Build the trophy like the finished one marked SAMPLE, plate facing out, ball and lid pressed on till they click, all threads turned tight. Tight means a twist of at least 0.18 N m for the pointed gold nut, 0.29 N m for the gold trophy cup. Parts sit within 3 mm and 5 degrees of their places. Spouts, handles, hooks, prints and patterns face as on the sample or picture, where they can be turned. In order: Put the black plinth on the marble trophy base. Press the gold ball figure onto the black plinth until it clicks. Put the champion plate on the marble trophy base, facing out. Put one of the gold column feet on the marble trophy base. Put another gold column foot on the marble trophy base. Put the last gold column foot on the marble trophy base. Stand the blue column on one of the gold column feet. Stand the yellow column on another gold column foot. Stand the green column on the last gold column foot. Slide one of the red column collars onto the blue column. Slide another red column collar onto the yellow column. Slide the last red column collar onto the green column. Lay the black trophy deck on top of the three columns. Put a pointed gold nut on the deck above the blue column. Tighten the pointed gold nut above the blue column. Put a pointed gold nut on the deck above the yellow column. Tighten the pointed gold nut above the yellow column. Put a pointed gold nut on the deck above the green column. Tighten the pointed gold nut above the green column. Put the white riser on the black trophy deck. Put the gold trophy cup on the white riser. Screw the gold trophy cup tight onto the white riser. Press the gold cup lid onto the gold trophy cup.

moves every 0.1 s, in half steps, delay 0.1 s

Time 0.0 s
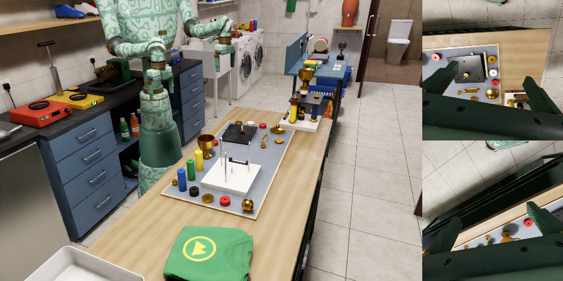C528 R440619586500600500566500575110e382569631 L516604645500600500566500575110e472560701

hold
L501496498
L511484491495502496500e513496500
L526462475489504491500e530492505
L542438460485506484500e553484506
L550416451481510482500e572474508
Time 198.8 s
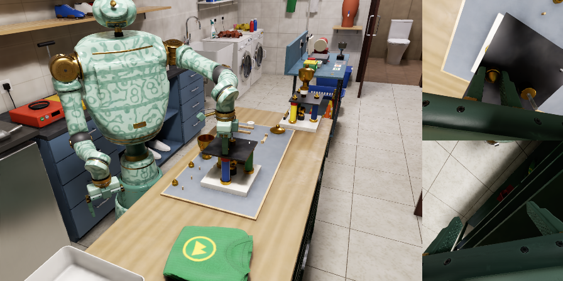C528 R394699480500600500586500551110e354651540 L510639488500600500536500593024e511590561

L497498503500610500500
L497498503500612500500
L499500504502612501500
L499500504502612501500
L499500504502612501500
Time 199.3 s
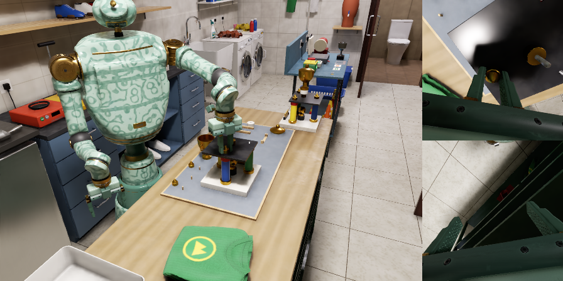C528 R394699480500600500586500551110e354651540 L510639488501600500596500529024e510593561

L499500504502610501500
L499500504502610501500
L500500503500610500500e490518497
L500500503500612500500
L502500504501612498500
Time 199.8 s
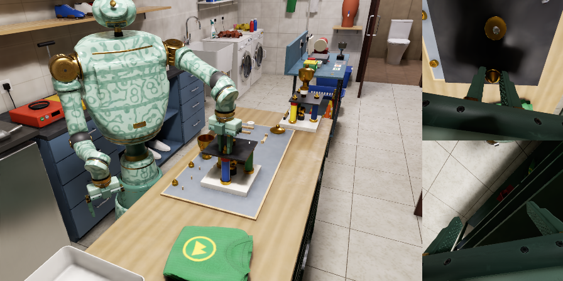C528 R394698480500600500586500551110e354651540 L510639488500600499569499427024e507597560

L502500504501610498500
L502500504501610498500
L500500503501612498500
L500500503501610498500
L502500501502610501500
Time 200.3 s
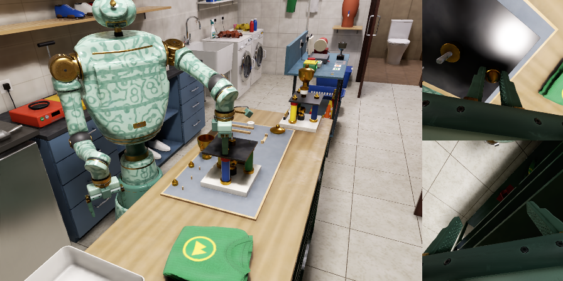C528 R394698480500600500586500551110e354651540 L510639488500600499475499403024e506599560

L502500501502610501500
L502500501500610500500
L502500501500610500500
L502500501500610500500
L500500500500610500500
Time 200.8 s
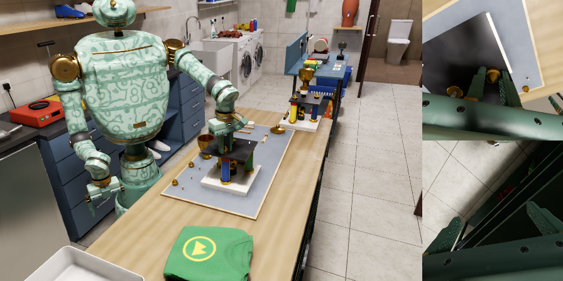C528 R394698480500600499586500551110e354651540 L510639488499600500408500460024e505601559

L500500500500610500500
L500500500500610500500e490512497
L499500502500602500500
L499500502500566500500
hold
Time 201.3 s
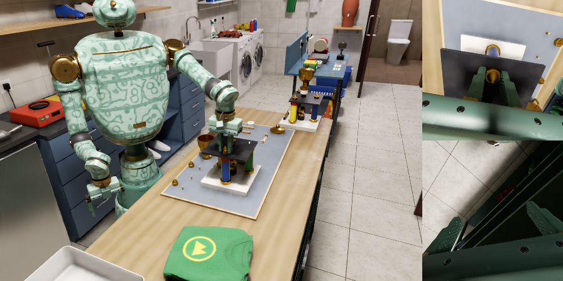C528 R394698480500600500586500551110e354652540 L510639488500600500416500554024e502603558

hold
hold
L499500502500456500512
L499500502500414500500
L500500500500396500500
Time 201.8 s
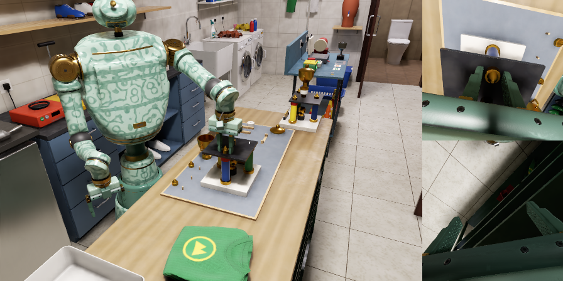C528 R394698480500600500586500551110e354652540 L510640488500600500404500529036e503603558

L500498500498394499500
L500498500498394499500
L499498502500394500500
L499498502500394500500
L500498500500394500500
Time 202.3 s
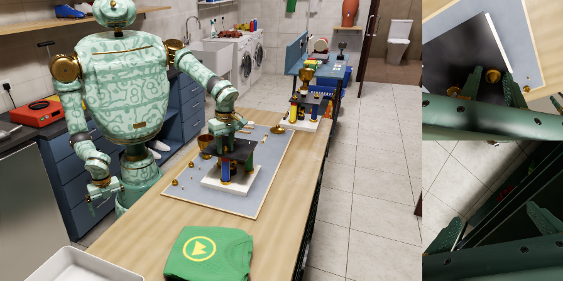C528 R394698480500600499586500551110e354652540 L510640488500600500417500445036e505601559

L500498500500394500500
L499500502500394500500e502498501
L499500502500394500500
L500500500500394500500
L500498500500394500500
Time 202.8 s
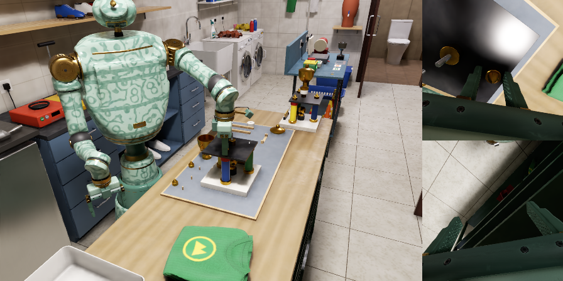C528 R394698480500600500586500551110e354651540 L510640488500600500499500400036e506599560

L500498500500394500500
L502498501500396500500
L500500503500394500500
L499498502500394500500
L500498500500394500500
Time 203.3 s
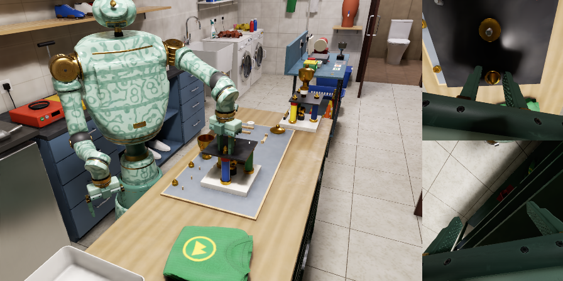C528 R394698480500600500586500551110e354651540 L510640488500600500587500451036e508596560

L500498500500394500500
L499500502500394500500
L499498502500394500500
L500498500500396500500
L500500500500396500500
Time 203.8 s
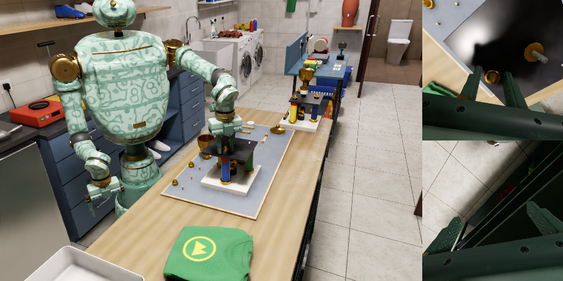C528 R394698480500600499586500551110e354651540 L510639488500600500589500545036e510593561

L500500500500394500500
L499498502500394500500
L499498502500394500500
L500498503500394500500
L502500501500398500500e503496503
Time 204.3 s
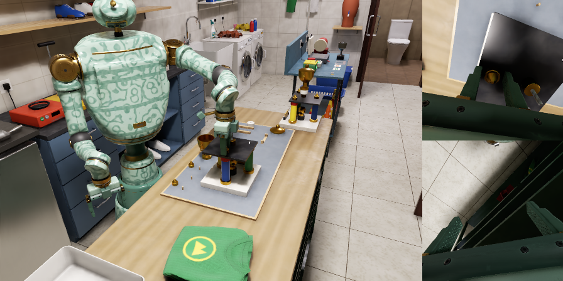C528 R394698480500600499586500551110e354651540 L510639488500600500523500597036e511590561

L500498500498416499500
L500498500500446500476
L499498502500510500500
L499500502500574500500
L499500502500606500500
